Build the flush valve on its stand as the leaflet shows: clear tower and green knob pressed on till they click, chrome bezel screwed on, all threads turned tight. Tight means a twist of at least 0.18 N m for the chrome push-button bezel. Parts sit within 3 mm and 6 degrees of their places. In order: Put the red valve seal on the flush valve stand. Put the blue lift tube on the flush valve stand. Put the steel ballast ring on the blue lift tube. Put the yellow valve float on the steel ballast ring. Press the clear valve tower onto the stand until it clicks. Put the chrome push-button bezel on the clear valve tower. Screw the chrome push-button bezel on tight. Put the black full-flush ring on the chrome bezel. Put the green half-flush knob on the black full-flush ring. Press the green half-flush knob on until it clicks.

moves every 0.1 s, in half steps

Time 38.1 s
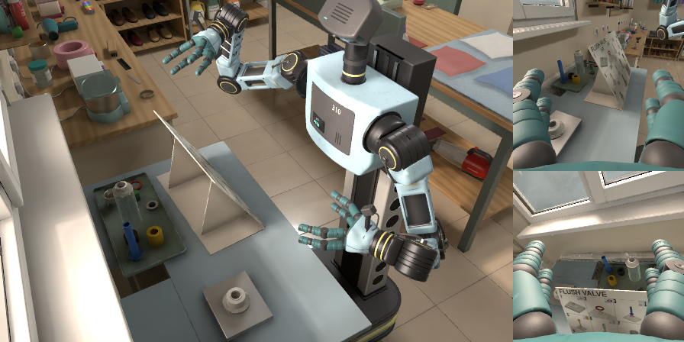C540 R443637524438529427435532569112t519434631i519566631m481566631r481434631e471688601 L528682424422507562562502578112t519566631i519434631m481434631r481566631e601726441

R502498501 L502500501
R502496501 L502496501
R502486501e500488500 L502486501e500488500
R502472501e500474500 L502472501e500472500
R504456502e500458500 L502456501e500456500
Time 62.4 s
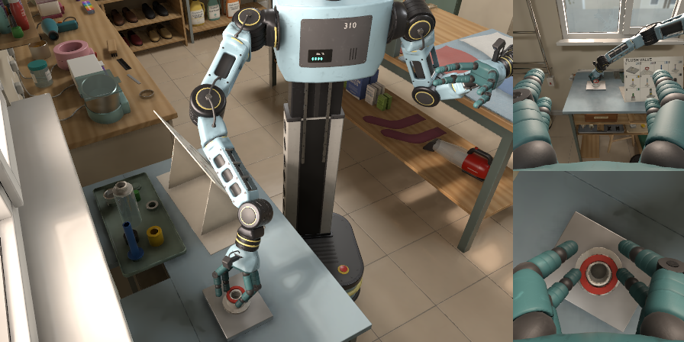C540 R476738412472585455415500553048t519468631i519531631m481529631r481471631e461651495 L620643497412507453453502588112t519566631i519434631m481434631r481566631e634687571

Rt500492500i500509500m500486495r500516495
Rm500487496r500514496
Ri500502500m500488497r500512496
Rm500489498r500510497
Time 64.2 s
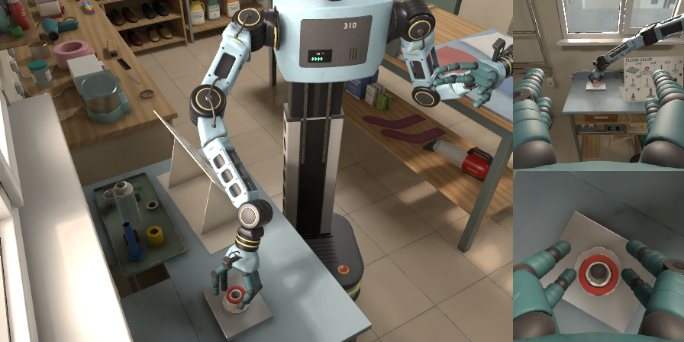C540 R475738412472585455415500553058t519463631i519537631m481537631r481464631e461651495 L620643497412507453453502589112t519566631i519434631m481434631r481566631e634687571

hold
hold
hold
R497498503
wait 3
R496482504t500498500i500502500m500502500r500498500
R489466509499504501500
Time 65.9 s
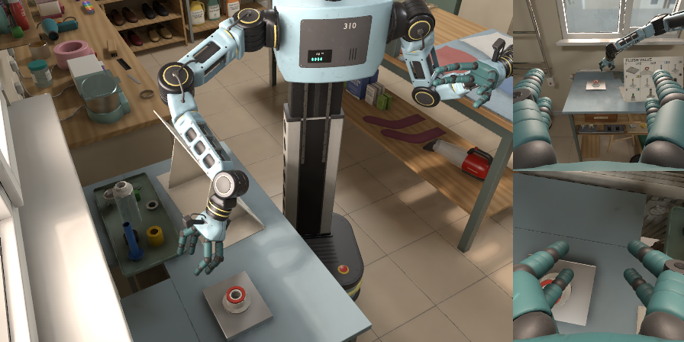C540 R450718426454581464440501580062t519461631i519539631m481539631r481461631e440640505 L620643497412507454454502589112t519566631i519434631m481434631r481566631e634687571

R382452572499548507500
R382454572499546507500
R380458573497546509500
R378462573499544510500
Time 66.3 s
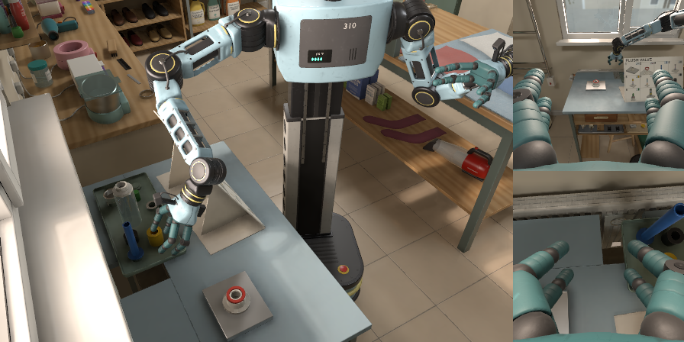C540 R430711438443579476462500592062t519461631i519539631m481539631r481461631e432636514 L620643497412507454454502589112t519566631i519434631m481434631r481566631e634687571

R376468575499542510500
R378474573499540510500
R387484569500536508500
R400496562500532508500
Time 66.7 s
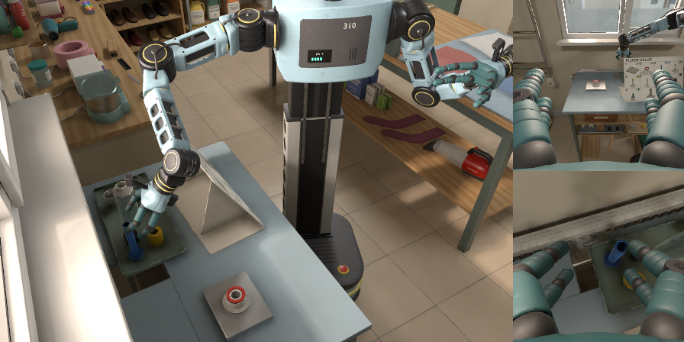C540 R410707449435576489483500599062t519461631i519539631m481539631r481461631e427633522 L620643497412507454453502589112t519566631i519434631m481434631r481566631e634687571

R427508546500524506500
R454518530
R478516517500508503500
hold
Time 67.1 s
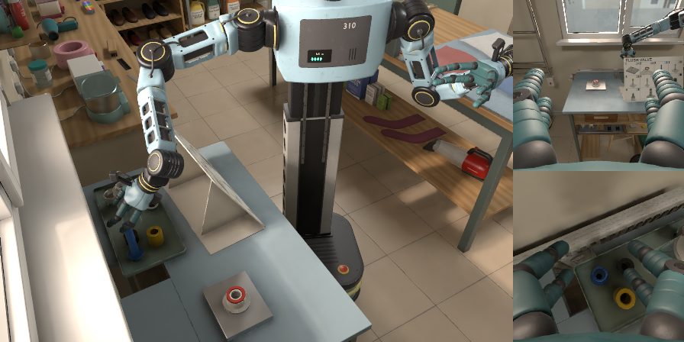C540 R400709455433574496494500600062t519461631i519539631m481539631r481461631e426634525 L620643497412507453453502588112t519566631i519434631m481434631r481566631e634687571

hold
hold
hold
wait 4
R504508501t500512500i500488500m500488500r500512500
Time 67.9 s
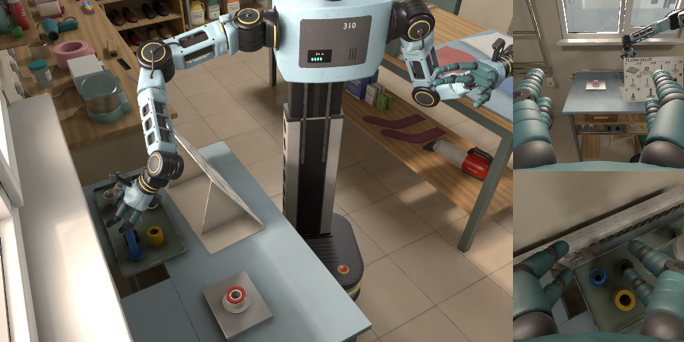C540 R400709455432574497495500600061t519461631i519539631m481538631r481462631e426634524 L620643497412507453453502588112t519566631i519434631m481434631r481566631e634687571

R506518503
R506530503t500511500i500489500m500489500r500511500
R503536503t500503499i500494499r500506499
R501534501t500502500i500497500r500503500
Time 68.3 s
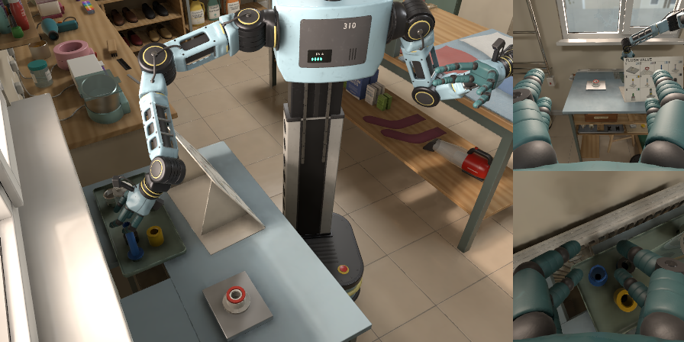C540 R400714455432574497495499600037t519473631i519527631m481527631r481474631e427635523 L620643497412507453453502588112t519566631i519434631m481434631r481566631e634687571

R501528501t500503499i500496499m500496499r500505499
Rt500499500i500500501m500500501r500500501
Rt500503500i500495499m500495499r500505499
Rt500500501i500501501m500501501r500499501
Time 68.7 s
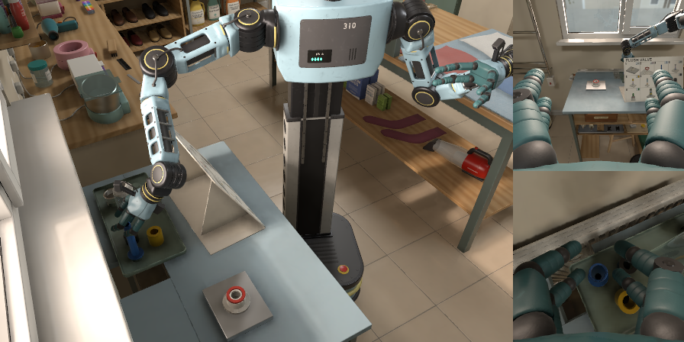C540 R401717455432574497495499600032t519475631i519524631m481524631r481477631e428637522 L620643497412507453453502588112t519566631i519434631m481434631r481566631e634687571

Ri500501500r500498500
hold
Rm500501500
Rt500511500i500489500m500489500r500511500
Rt500504499i500495499m500494499r500506499
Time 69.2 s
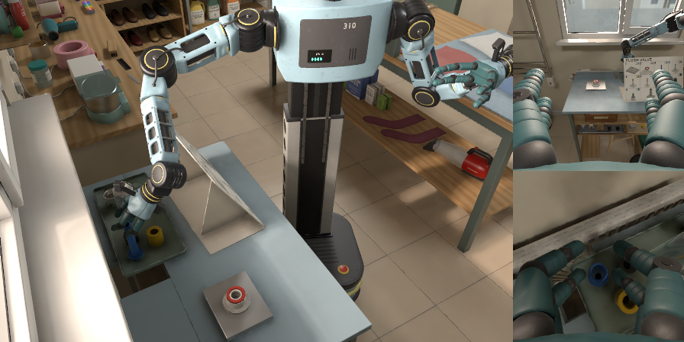C540 R401717455432574497495500600025t519480631i519521631m481521631r481479631e427637522 L620643497412507453453502588112t519566631i519434631m481434631r481566631e634687571

Rt500504500i500497500m500496500r500504500
Rt500505500i500495500m500495500r500505500
Rt500504500i500496500r500504500
Rt500504500i500496500r500504500
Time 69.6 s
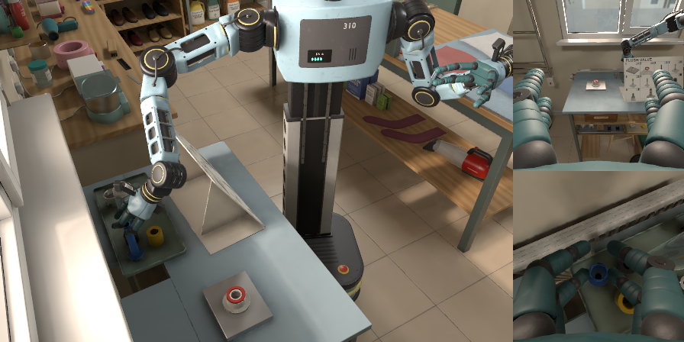C540 R401717455432574497495500600016t519484631i519516631m481517632r481482631e427637522 L620643497412507453453502588112t519566631i519434631m481434631r481566631e634687571

Rt500501499i500498499m500496498r500503498
Rt500504498i500494498m500491497r500508497
R501490501t500507497i500490496m500487495r500513495
R501472501i500490496m500487495r500513495
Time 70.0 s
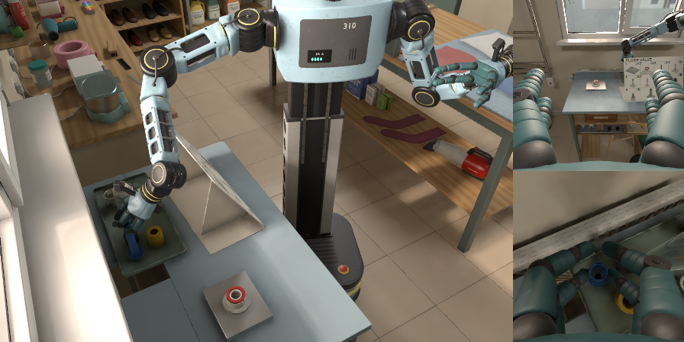C540 R401716455432574497495499600003t519490629i519509628m481516631r481483631e427637522 L620643497412507453453502588112t519566631i519434631m481434631r481566631e634687571

R508454497500496500500i500494498
R525440488500490500500
R551436474500482500500e494474506
R580438458500472500500
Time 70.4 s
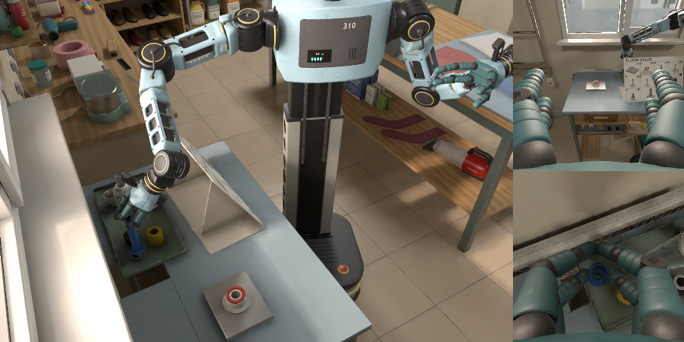C540 R405707452433574492488500599000t519492628i519506627m481516631r481484630e426634524 L619643497412507453453502589112t519566631i519434631m481434631r481566631e634687571

R603446447500464500500
R618454437500458500500
R624462434500454500500
R627468431500452500500
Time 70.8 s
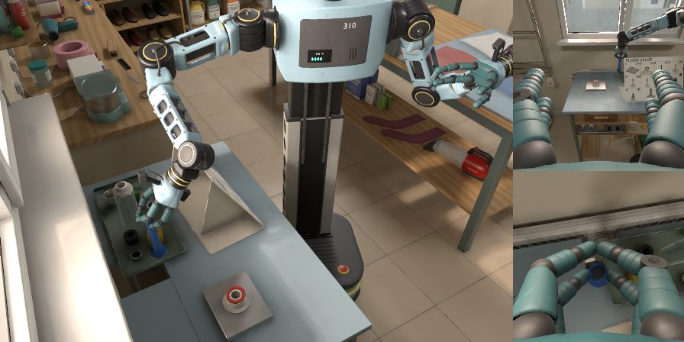C540 R424700442436574477466500594000t519492628i519506627m481516631r481484630e428632520 L620643497412507453453502588112t519566631i519434631m481434631r481566631e634687571

R628474432500452500500
R628478432500452500500
R629482431499454499500
R628486430499452499500
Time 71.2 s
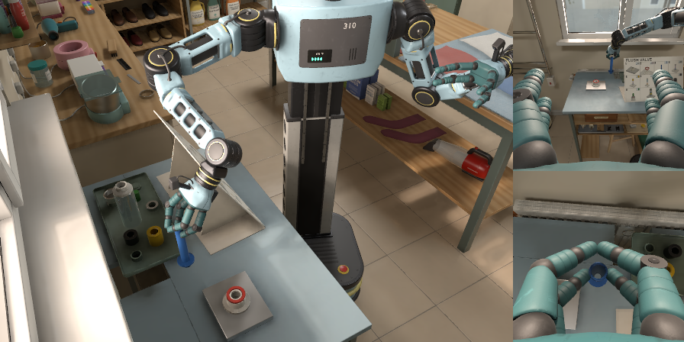C540 R445697431444574461442499582000t519492628i519506627m481516631r481484630e432633513 L620643497412507453453502588112t519566631i519434631m481434631r481566631e634687571

R629490431499452499500
R628496430500452500500e548504446
R622504435500454500500e553500443
R613514440499458499500e552506450
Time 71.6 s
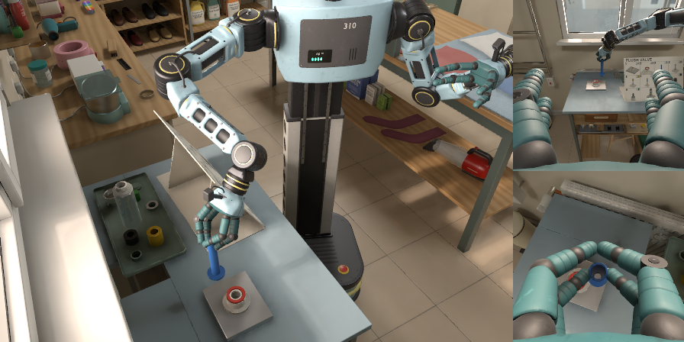C540 R466697419456574449423499564000t519492628i519506627m481516631r481484630e440634503 L620643497412507453453501588112t519566631i519434631m481434631r481566631e634687571

R590522451499466499500
R562528468499476499500
R534526483499486499500
R514518494
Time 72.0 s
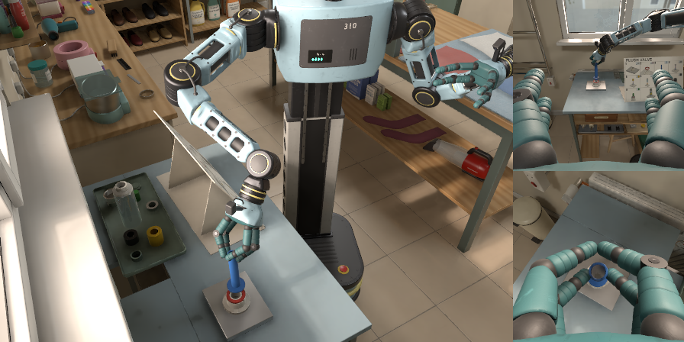C540 R477701413463574443416499554000t519492628i519506627m481516631r481484630e447636498 L620643497412507453453501588112t519566631i519434631m481434631r481566631e634687571

hold
hold
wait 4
R497498503
hold
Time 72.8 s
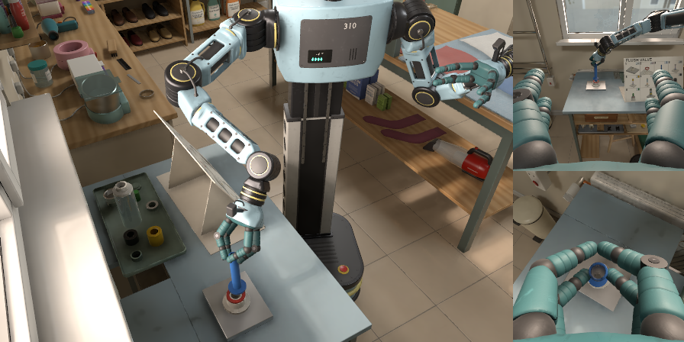C540 R477702413464574443415500553000t519492628i519506627m481516631r481484630e447636498 L620643497412507453453502588112t519566631i519434631m481434631r481566631e634687571

hold
hold
R497506500
R493514499
R493520499
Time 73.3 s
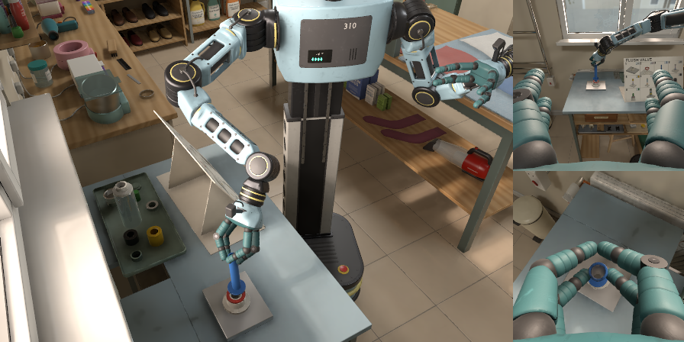C540 R476702413464574443415500553000t519492628i519506627m481516631r481484630e447637498 L620643497412507453453502588112t519566631i519434631m481434631r481566631e634687571

R497520500
R499520501
R500522503
R500520503
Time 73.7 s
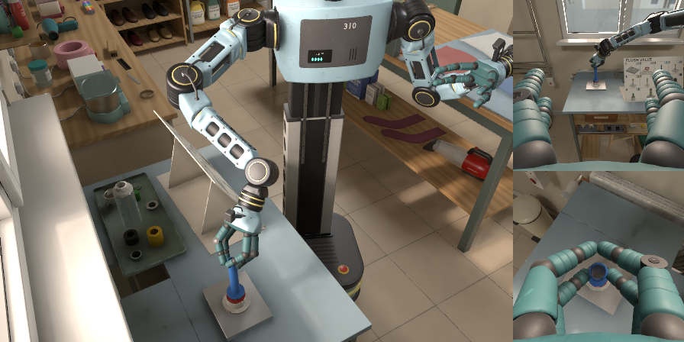C540 R476706413464574443415500553000t519492628i519506627m481516631r481484630e448638498 L620643497412507453453502588112t519566631i519434631m481434631r481566631e634687571

R500518503
hold
hold
hold
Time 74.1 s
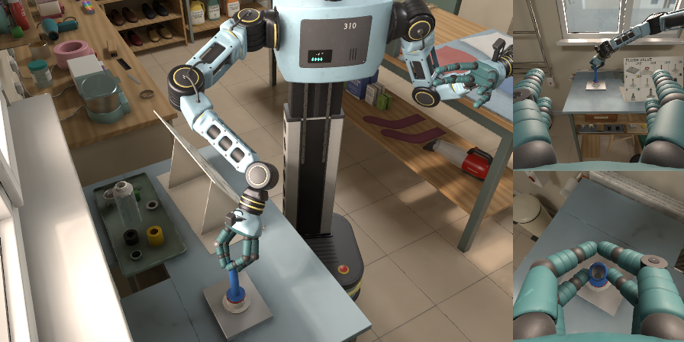C540 R476708413464574443415500553000t519492628i519506627m481516631r481484630e448639498 L620643497412507453453502588112t519566631i519434631m481434631r481566631e634687571

R500500503
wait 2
Rt500499500i500501500m500489496r500511496
Rt500493502i500508502m500497498r500503499
Rt500487502i500515503m500505499r500495500
Rt500486502i500516503m500508500r500493500
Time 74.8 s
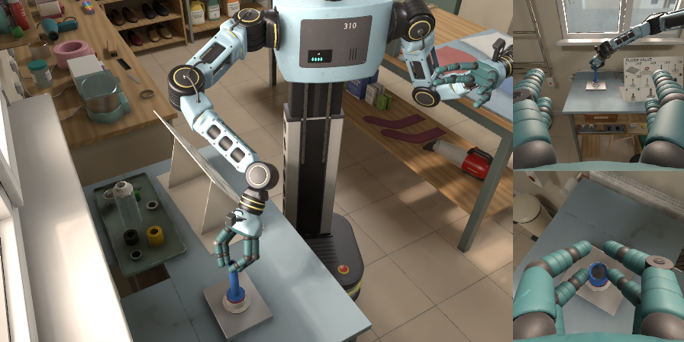C540 R476708413464574443415500553017t519482630i519515630m481518630r481481631e448639498 L620643497412507453453502588112t519566631i519434631m481434631r481566631e634687571

Rm500508500r500493500
Rt500496501i500506501m500505501
Rr500498501
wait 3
R500480503t500498500i500502500m500501500r500498500
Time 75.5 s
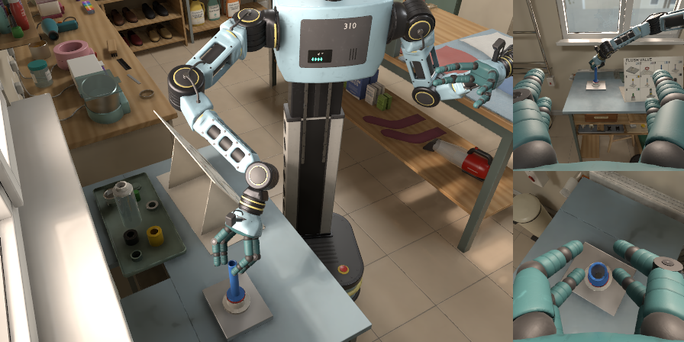C540 R476709413464574443415500553032t519476631i519524631m481525631r481475631e448639498 L620643497412507453453502588112t519566631i519434631m481434631r481566631e634687571

R497462506499506496500
R487438518493522485500i500502500
R473424536490540473500
R455424554488556463500
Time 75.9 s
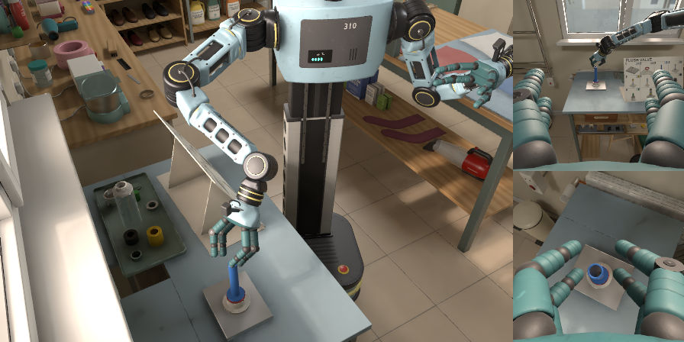C540 R474701415464575444421507560036t519474631i519526631m481526631r481474631e445636500 L620643497412507454454501589112t519566631i519434631m481434631r481566631e634687571

R438432566488566458500
R426446573488572455500
R420456576491574455500
R417466579490576456500
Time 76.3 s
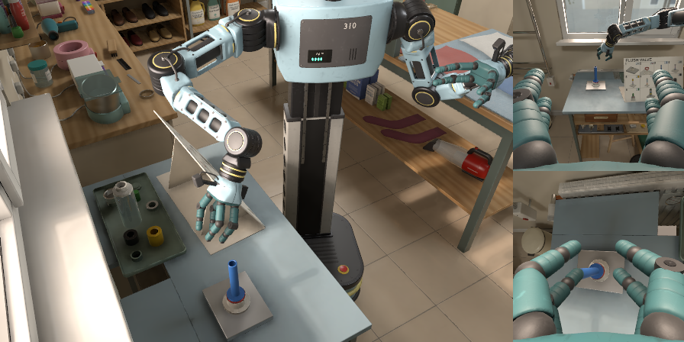C540 R464691426464580453452527583036t519474631i519526631m481526631r481474631e435633509 L620643497412507454454502589112t519566631i519434631m481434631r481566631e634687571

R417474579491578458500
R416480580491578460500
R416484580493580462500
R416488583493580462500
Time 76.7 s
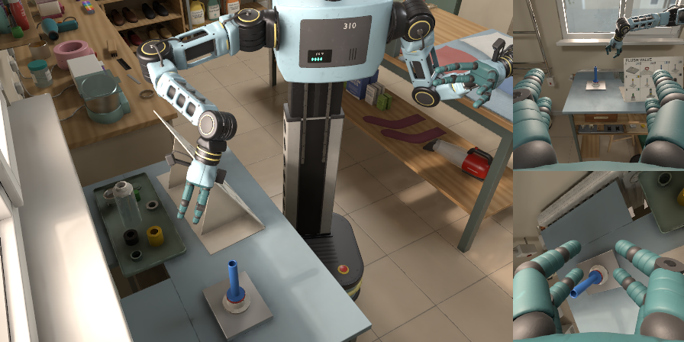C540 R450688438465587464498538593036t519474631i519526631m481526631r481474631e427631521 L620643497412507454454502589112t519566631i519434631m481434631r481566631e634687571

R416492583493580465500
R419498583493582465500
R419500583493582468500
R419504583494584469500
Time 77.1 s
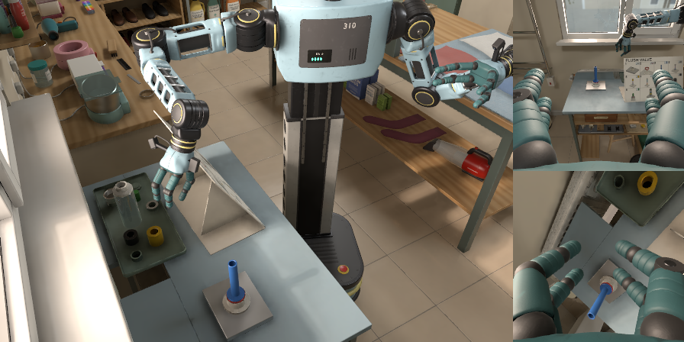C540 R438687449469591473540538583036t519474631i519526631m481526631r481474631e422627534 L620643497412507454454502589112t519566631i519434631m481434631r481566631e634687571

R420506584495582470500
R420510584495584470500
R422514586496584473500
R424518586496584473500e496486569
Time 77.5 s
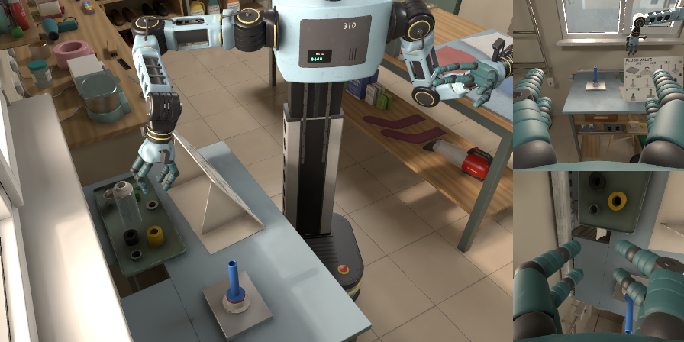C540 R423689464476596485582528549036t519474631i519526631m481526631r481474631e420624547 L620643497412507454454502589112t519566631i519434631m481434631r481566631e634687570

R427524588497584475500e499490564
R430528588498584476500e502492561
R433532588500586477500e503494557
R437540590498586479500
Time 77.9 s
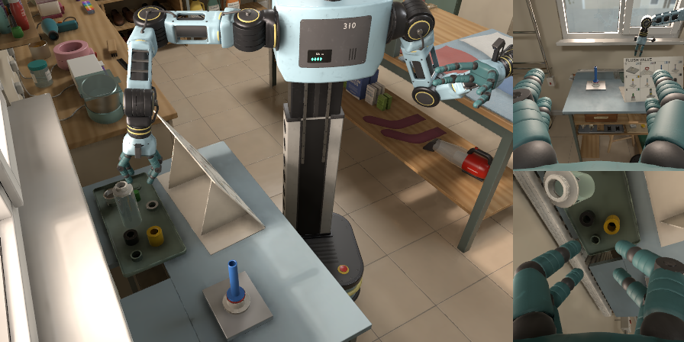C540 R412694478485599493599515505036t519474631i519526631m481526631r481474631e420622557 L620643497412507454453502589112t519566631i519434631m481434631r481566631e634687570

R443548590500586480500
R451560592501586482500
R461570591503588483500
R475582588501588484500
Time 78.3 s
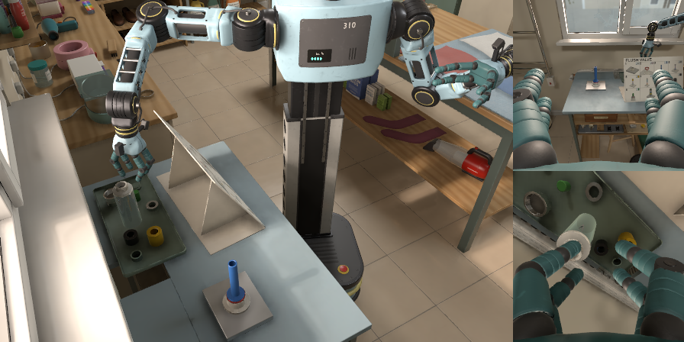C540 R403703493494600498590505457036t519474631i519526631m481526631r481474631e420621564 L620643497412507454453502589112t519566631i519434631m481434631r481566631e634687571

R491592584501588487500
R508596572500580492500e502506510
R519596555501572496500
R519598535501556499500
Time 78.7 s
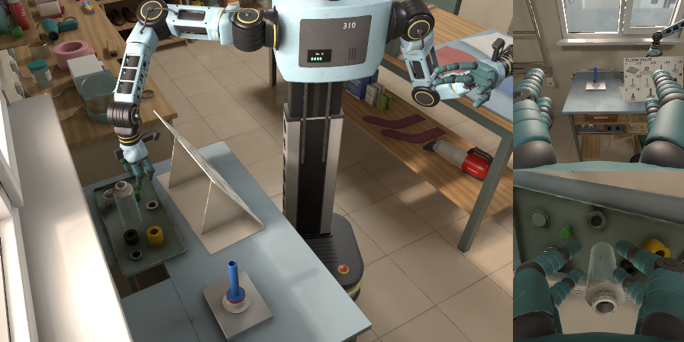C540 R402718504500600500562500421036t519474631i519526631m481526631r481474631e421621566 L619643497412507453453502589112t519566631i519434631m481434631r481566631e634687570

R513602518500542500500
R504606507500524500500
R501606501
R500588500
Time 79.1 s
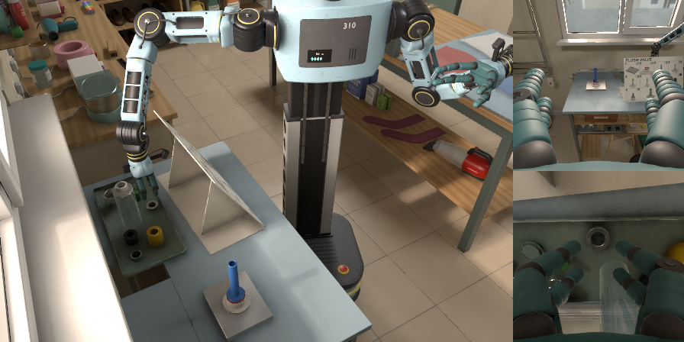C540 R404736507501600501546500411036t519474631i519526631m481526631r481474631e419625556 L620643497412507453453502588112t519566631i519434631m481434631r481566631e634687570

R501564501
R501536501
hold
hold
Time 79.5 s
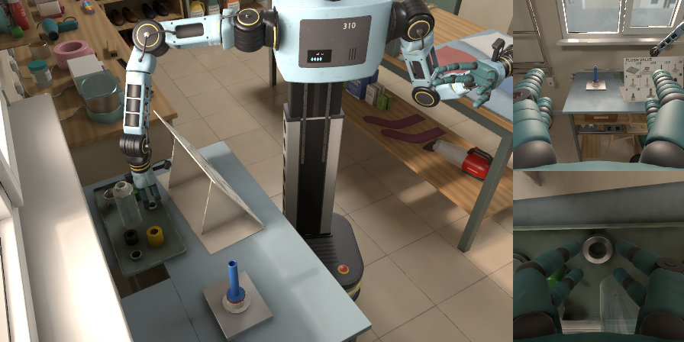C540 R404744506501600501546500411036t519474631i519526631m481526631r481474631e419628549 L619643497412507453453502588112t519566631i519434631m481434631r481566631e634687570

hold
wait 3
R504498501
hold
hold
